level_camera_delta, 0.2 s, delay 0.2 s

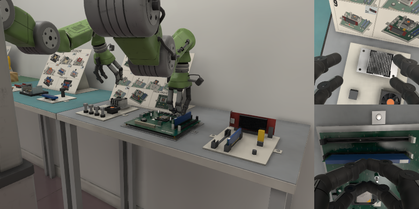R 85 250 871, 0 100 3, -57 2 -82, 0, tips 19 -4 144, 18 5 144, -18 4 146, -18 -5 146. L -215 170 1124, 18 90 39, 91 0 -42, 70, tips 18 43 147, 18 -43 146, -18 -42 147, -18 43 146. Base. Camera 1192, 0 25 97, 100 -1 0

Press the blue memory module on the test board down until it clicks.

R503483495500499503500t500520488i500470480m500468478r500531478 L502502503500500500499t500500500i500500500m500500500r500499500 B500500500
